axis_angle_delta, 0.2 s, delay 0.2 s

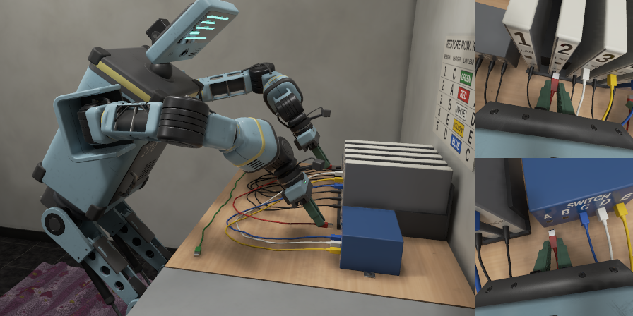R 644 -173 48, 58 1 -81, 1 -100 -1, 13. L 641 89 126, 58 1 -81, 0 -100 -1, 13. Base. Camera 684 -1249 509, -23 94 -27, 97 24 1

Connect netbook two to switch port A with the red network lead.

right position: 1.4 0.0 -0.2; rotation: 0.00 0.00 1.00 0.5; gripper: 0.0
left position: 1.2 -0.1 0.0; rotation: -0.70 0.01 0.71 0.7; gripper: 0.0
base: 0.0 0.0 0.0
